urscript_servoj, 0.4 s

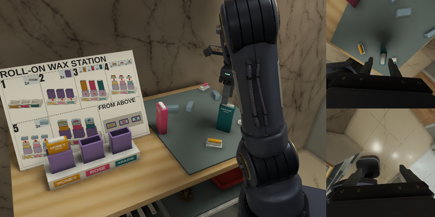R joints -6 11 -4 78 -19 92 2, 435 -296 256, 0 0 -100, 0 -100 0, 110. L joints 24 -4 15 110 -20 72 76, 336 322 151, 0 0 -100, 98 -21 0, 44. Torso joints 462. Base. Camera -472 318 595, 81 23 -54, 29 -96 3
servoj([-0.1118, 0.1845, -0.0620, 1.3630, -0.3387, 1.6110, 0.0400]) # right
rq_move(0) # right
servoj([0.4120, -0.0683, 0.2644, 1.9236, -0.3508, 1.2482, 1.3180]) # left
rq_move(152) # left
set_torso([0.462])
set_base([0.000, 0.000, 0.0000])

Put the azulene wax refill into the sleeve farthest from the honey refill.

servoj([0.4011, -0.0365, 0.2763, 1.9367, -0.3603, 1.2119, 1.3578]) # left
set_base([0.000, 0.000, -0.0005])
